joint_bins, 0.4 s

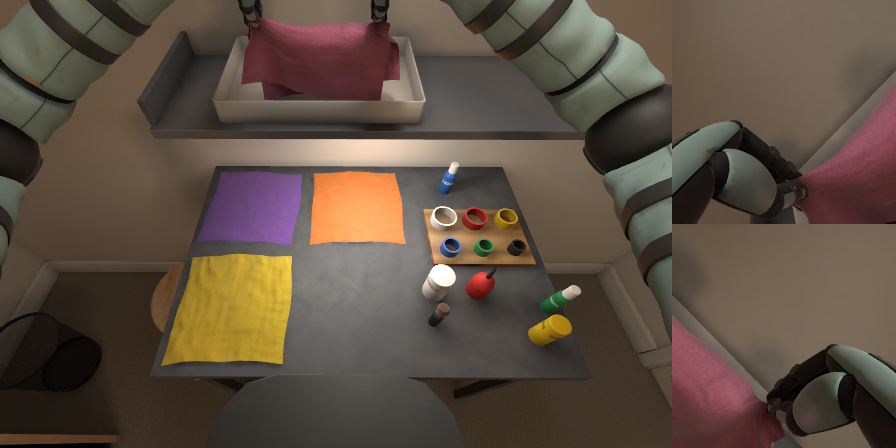R joints 82 34 -42 91 68 -110 92, 611 -65 491, 34 0 -94, 94 -1 34, 0, tips 16 40 102, 19 49 106, 7 43 105. L joints 78 42 -39 95 70 -106 86, 612 122 490, 34 0 -94, -94 0 -34, 0, tips 16 -32 104, 19 -42 106, 4 -35 102. Torso joints 313. Base. Head 0 52. Camera 100 0 691, 57 0 -82, 0 -100 0

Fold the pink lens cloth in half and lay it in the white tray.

121 122 122 109 106 157 111 0 128 128 128 128 128 128 128 128 128 121 120 123 109 106 155 111 0 128 128 128 128 128 128 128 128 128 128 128 128 128 128 128
